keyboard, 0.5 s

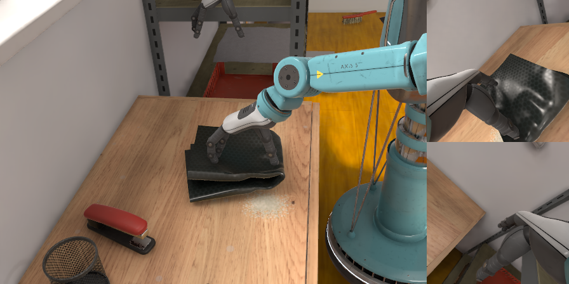R -22 449 1074, 0 100 0, -98 0 20, 96, tips 15 -12 123, 21 106 124, 4 106 125. L 19 547 675, 0 100 1, 97 0 -25, 96, tips 15 12 123, 21 -105 124, 4 -106 126. Camera 1411, -5 60 80, 100 8 0

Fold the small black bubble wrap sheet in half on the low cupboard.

L> a1 f33 s1
